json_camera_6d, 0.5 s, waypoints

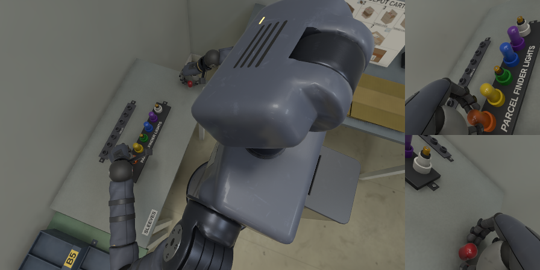R -62 -268 1046, -1 34 94, -96 -26 8, 36, tips 15 21 124, 23 73 125, 6 72 125, -10 40 66, -21 39 60. L -306 93 865, -1 34 94, 56 78 -28, 20, tips 15 -29 124, 24 -63 125, 6 -64 125, -10 -40 58, -21 -40 53. Base. Camera 1777, 0 -34 -94
{"right": {"position": [-0.062, -0.268, 1.046], "rotation": [-0.270, 0.906, -0.327, -0.963, -0.256, 0.085], "gripper": 0.036, "thumb": [0.015, 0.021, 0.124], "index": [0.023, 0.073, 0.125], "middle": [0.006, 0.072, 0.125], "ring": [-0.010, 0.040, 0.066], "little": [-0.021, 0.039, 0.060]}, "left": {"position": [-0.306, 0.093, 0.865], "rotation": [0.830, -0.523, 0.194, 0.558, 0.781, -0.280], "gripper": 0.020, "thumb": [0.015, -0.029, 0.124], "index": [0.024, -0.063, 0.125], "middle": [0.006, -0.064, 0.125], "ring": [-0.010, -0.040, 0.058], "little": [-0.021, -0.040, 0.053]}, "base": [0.000, 0.000, 0.000]}

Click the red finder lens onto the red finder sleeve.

{"right": {"position": [-0.062, -0.268, 1.046], "rotation": [-0.270, 0.906, -0.327, -0.963, -0.256, 0.084], "gripper": 0.036, "thumb": [0.015, 0.021, 0.124], "index": [0.023, 0.073, 0.125], "middle": [0.006, 0.072, 0.125], "ring": [-0.010, 0.040, 0.066], "little": [-0.022, 0.039, 0.059]}, "left": {"position": [-0.306, 0.091, 0.859], "rotation": [0.829, -0.525, 0.193, 0.560, 0.780, -0.280], "gripper": 0.005, "thumb": [0.016, -0.038, 0.122], "index": [0.023, -0.059, 0.124], "middle": [0.006, -0.059, 0.123], "ring": [-0.011, -0.042, 0.056], "little": [-0.022, -0.042, 0.051]}, "base": [0.000, 0.000, 0.000]}
